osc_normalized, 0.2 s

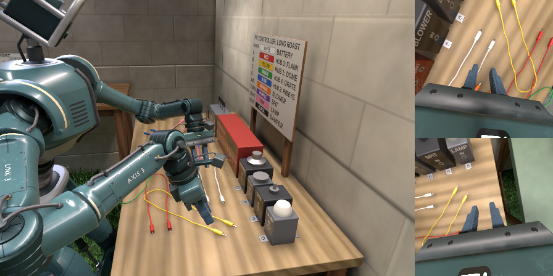R 447 -317 142, 41 1 -91, 1 -100 0, 26. L 484 7 95, 11 -39 -91, -96 -26 0, 26. Base. Camera 350 -854 579, 16 90 -40, 99 -17 1

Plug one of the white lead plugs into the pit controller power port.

[0.000, 0.000, 0.000, 0.000, 0.000, 0.000, 0.53, 0.033, -0.255, -0.046, 0.002, -0.007, -0.238, 0.52, 0.000, 0.000, 0.000]
